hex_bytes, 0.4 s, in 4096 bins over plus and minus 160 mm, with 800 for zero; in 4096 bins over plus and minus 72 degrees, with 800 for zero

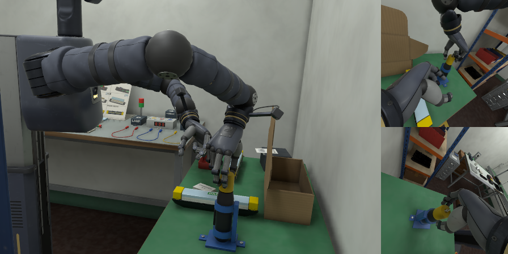R 110 332 801, 0 100 1, -51 1 -86, 44, tips 15 17 125, 24 76 126, 7 77 125, -10 41 66, -21 39 59. L 15 320 941, -35 58 -74, -90 0 43, 24, tips 15 -20 124, 15 -74 126, 6 -43 74, -10 -40 66, -21 -39 59. Base. Camera 516, 1 24 97, 100 -5 0

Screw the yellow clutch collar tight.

8088008038007FE26D89F800800800800800800800800800800800800800800800800800800800800800BEA800800800800800800800800800800800800800800800800800800
